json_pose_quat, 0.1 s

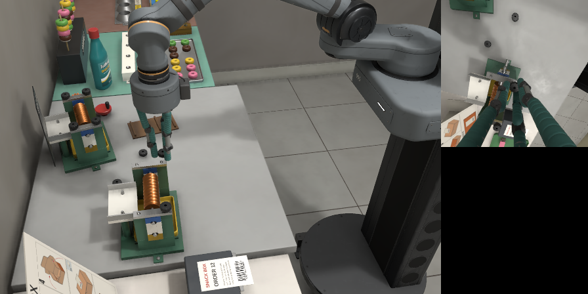R 657 67 158, 0 0 -100, -49 -87 0, 22. Base. Camera 649 866 821, -12 -76 -64, -99 16 0
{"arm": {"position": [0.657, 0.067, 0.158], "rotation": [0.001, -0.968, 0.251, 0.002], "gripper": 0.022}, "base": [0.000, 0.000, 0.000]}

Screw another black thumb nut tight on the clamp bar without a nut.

{"arm": {"position": [0.662, 0.069, 0.153], "rotation": [0.001, -0.980, 0.200, -0.003], "gripper": 0.018}}
